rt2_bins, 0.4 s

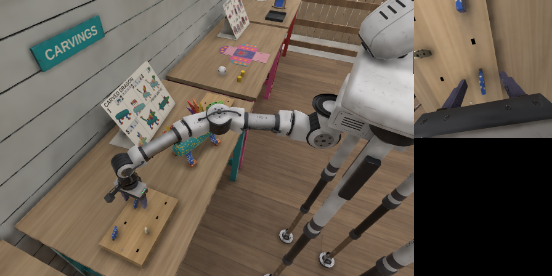R 759 452 71, 0 3 -100, 99 14 0, 74. Base. Camera 283 733 933, 34 -60 -72, -86 -51 2

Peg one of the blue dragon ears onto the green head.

0 127 128 126 128 128 128 84 128 128 128
